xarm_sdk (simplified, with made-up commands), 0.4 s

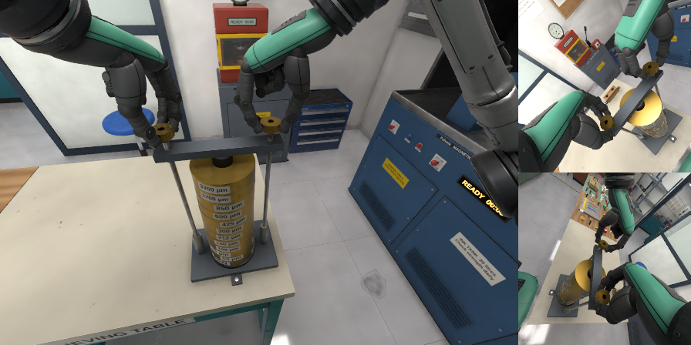R 404 -84 1152, -1 0 -100, 37 93 0, 22, tips 16 26 124, 24 61 125, 6 64 125, -10 43 56, -22 41 51. L 405 66 1154, 0 -1 -100, -94 35 0, 22, tips 16 -29 124, 24 -66 125, 6 -64 125, -10 -43 56, -22 -42 51. Base. Camera 136 -16 1311, 72 -15 -68, -18 -98 2
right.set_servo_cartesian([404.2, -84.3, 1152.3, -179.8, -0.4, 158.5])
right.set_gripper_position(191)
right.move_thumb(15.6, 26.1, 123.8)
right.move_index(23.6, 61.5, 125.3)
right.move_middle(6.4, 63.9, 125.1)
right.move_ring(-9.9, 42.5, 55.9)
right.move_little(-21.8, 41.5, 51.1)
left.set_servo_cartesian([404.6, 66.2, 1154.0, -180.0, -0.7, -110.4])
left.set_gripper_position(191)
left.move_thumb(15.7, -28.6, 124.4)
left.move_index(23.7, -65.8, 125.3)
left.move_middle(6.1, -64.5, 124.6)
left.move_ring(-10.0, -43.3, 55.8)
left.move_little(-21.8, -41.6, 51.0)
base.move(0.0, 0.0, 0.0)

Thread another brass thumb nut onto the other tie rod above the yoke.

right.set_servo_cartesian([403.6, -84.3, 1139.9, -179.8, -0.4, 154.5])
right.set_gripper_position(59)
right.move_thumb(17.4, 45.4, 118.0)
right.move_index(21.9, 52.5, 122.3)
right.move_middle(6.5, 54.3, 121.8)
right.move_ring(-10.1, 42.7, 55.7)
right.move_little(-21.1, 40.6, 51.8)
left.set_servo_cartesian([405.1, 66.2, 1142.3, -180.0, -0.8, -114.3])
left.set_gripper_position(57)
left.move_thumb(16.7, -48.6, 118.4)
left.move_index(21.9, -54.1, 121.6)
left.move_middle(5.9, -57.4, 121.7)
left.move_ring(-10.0, -42.9, 55.7)
left.move_little(-21.1, -40.8, 51.6)
